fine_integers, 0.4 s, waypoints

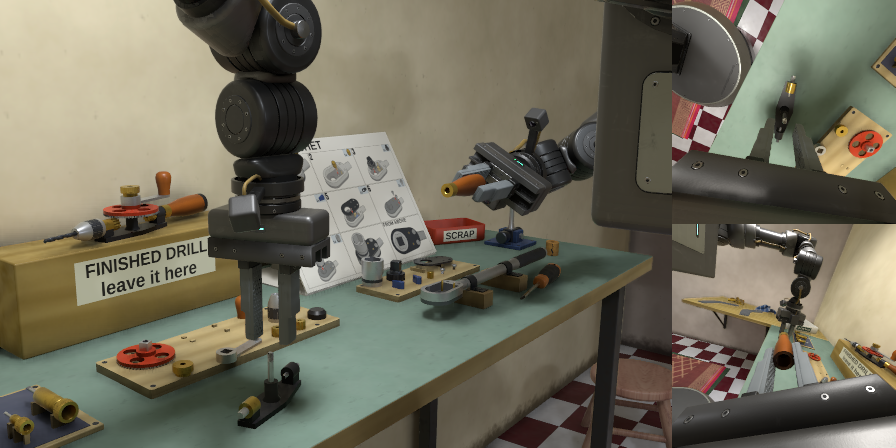R 433 -174 896, -1 100 0, 87 1 49, 24. L 461 162 787, 0 0 -100, 94 33 0, 26. Camera -28 627 1033, 64 -74 -20, -76 -65 0
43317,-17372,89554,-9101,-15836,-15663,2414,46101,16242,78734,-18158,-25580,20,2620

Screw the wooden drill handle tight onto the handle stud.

43325,-17357,89555,-9113,-15832,-15654,1460,46149,16293,72834,-18107,-25738,-66,2620
